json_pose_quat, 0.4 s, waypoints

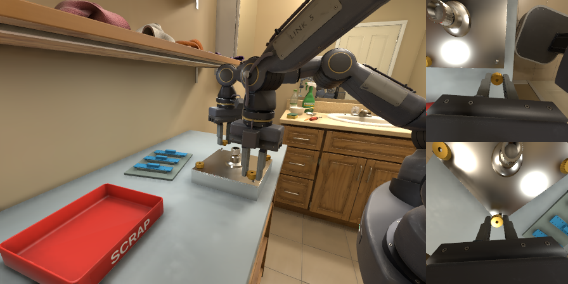R 606 63 82, 0 0 -100, 31 95 0, 25. L 401 207 83, 0 -1 -100, -98 -21 0, 24. Base. Camera 185 593 301, 63 -71 -31, -74 -68 3
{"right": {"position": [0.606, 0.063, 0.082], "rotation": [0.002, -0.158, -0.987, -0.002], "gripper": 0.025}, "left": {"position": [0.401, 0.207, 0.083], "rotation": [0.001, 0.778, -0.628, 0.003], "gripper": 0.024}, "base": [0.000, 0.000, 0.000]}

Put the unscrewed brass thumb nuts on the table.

{"right": {"position": [0.600, 0.042, 0.073], "rotation": [0.001, -0.536, -0.844, -0.002], "gripper": 0.019}, "left": {"position": [0.373, 0.295, 0.068], "rotation": [0.000, 0.451, -0.893, 0.002], "gripper": 0.019}}
